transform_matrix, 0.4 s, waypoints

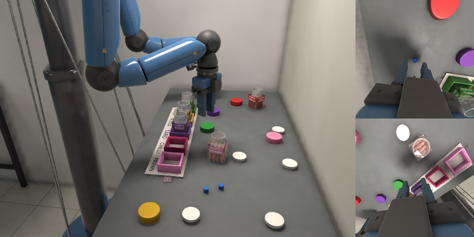R 337 -179 142, 0 0 -100, -82 -57 0, 34. L 459 221 50, 0 0 -100, -34 -94 0, 36. Base. Camera 98 -992 541, 15 88 -45, 98 -18 -2
right matrix: 0.570 -0.821 -0.004 0.337 -0.821 -0.570 0.002 -0.179 -0.004 0.002 -1.000 0.142; gripper: 0.034
left matrix: 0.939 -0.343 -0.002 0.459 -0.343 -0.939 -0.001 0.221 -0.001 0.002 -1.000 0.050; gripper: 0.036
base: 0.000 0.000 0.000

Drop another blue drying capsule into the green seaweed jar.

right matrix: 0.570 -0.821 -0.005 0.337 -0.821 -0.570 0.001 -0.179 -0.004 0.003 -1.000 0.142
left matrix: 0.939 -0.343 -0.001 0.458 -0.343 -0.939 -0.001 0.220 -0.001 0.002 -1.000 0.023
